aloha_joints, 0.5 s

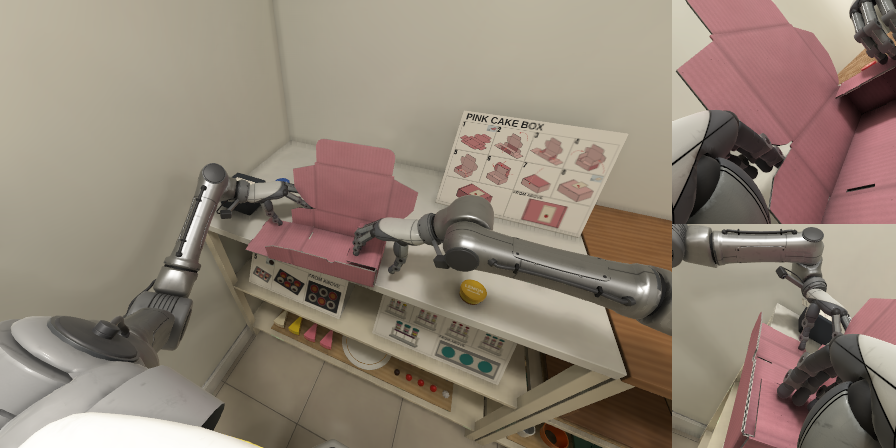R joints 69 36 -75 112 75 -36 6, 532 116 938, -7 24 -97, 13 96 23, 77, tips 11 5 134, 25 97 135, 7 100 135, -11 98 131. L joints 16 35 20 94 88 -81 -50, 624 403 907, 29 -43 -86, -54 67 -52, 99, tips 9 6 133, 24 -105 137, 7 -113 136, -11 -113 131. Torso joints 730. Base. Head 25 43. Camera 127 35 1434, 66 30 -69, 42 -91 0
[0.287, 0.606, 0.353, 1.640, 1.531, -1.409, -0.873, 0.95, 0.009, 0.006, 0.133, 0.024, -0.105, 0.137, 0.007, -0.113, 0.136, -0.011, -0.113, 0.131, 1.202, 0.634, -1.316, 1.948, 1.307, -0.627, 0.113, 0.74, 0.011, 0.005, 0.134, 0.025, 0.097, 0.135, 0.007, 0.100, 0.135, -0.011, 0.098, 0.131, 0.730, 0.000, 0.000, 0.000, 0.428, 0.754]

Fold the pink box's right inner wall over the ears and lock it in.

[0.284, 0.587, 0.362, 1.615, 1.550, -1.400, -0.909, 0.95, 0.010, 0.007, 0.133, 0.025, -0.106, 0.136, 0.007, -0.113, 0.136, -0.011, -0.113, 0.131, 1.373, 0.505, -1.378, 1.764, 1.500, -0.807, -0.124, 0.56, 0.013, 0.014, 0.134, 0.025, 0.086, 0.135, 0.006, 0.090, 0.135, -0.011, 0.088, 0.131, 0.729, 0.000, 0.000, 0.000, 0.426, 0.755]
